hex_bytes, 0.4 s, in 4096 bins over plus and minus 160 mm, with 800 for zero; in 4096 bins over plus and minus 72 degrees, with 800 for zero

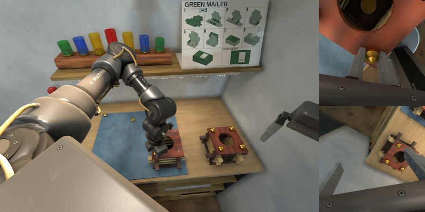R 319 298 137, 0 100 0, -73 0 68, 110. L -14 599 274, 0 100 0, 51 0 -86, 23. Base. Head 32 46. Camera 766, 0 72 70, 100 0 0

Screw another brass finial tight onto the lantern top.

8008008008008008000008008008008008019E9DBF800800800800800
